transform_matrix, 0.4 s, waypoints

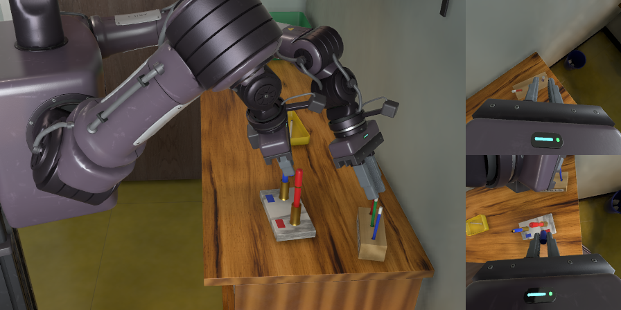R 448 -104 191, 39 13 -91, -32 -91 -27, 13. L 597 -179 150, 27 -45 -85, -85 -53 1, 19. Base. Camera 56 -864 740, 30 80 -53, 94 -34 1
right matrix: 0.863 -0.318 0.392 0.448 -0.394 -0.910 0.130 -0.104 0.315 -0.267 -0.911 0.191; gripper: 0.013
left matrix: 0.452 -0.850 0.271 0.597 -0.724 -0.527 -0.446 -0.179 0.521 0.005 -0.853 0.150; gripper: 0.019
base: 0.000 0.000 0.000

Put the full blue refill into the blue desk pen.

right matrix: 0.863 -0.318 0.392 0.448 -0.394 -0.910 0.129 -0.104 0.316 -0.266 -0.911 0.191; gripper: 0.000
left matrix: 0.452 -0.850 0.270 0.604 -0.724 -0.526 -0.446 -0.191 0.521 0.006 -0.853 0.117
